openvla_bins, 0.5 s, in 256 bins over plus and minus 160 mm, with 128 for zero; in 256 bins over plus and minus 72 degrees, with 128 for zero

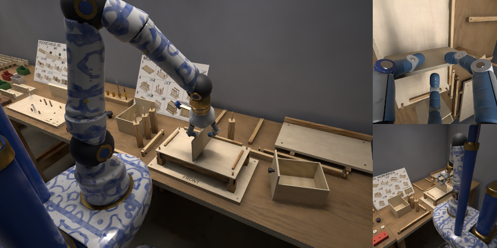R 63 26 875, 11 51 85, 85 -50 19, 37, tips 0 -27 146, 24 12 147, -21 12 146. Base. Camera 697, -5 -82 -56

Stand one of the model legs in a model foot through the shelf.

155 71 134 112 118 118 69 128 128 128 128 128 128 128 129 128 128 128 128
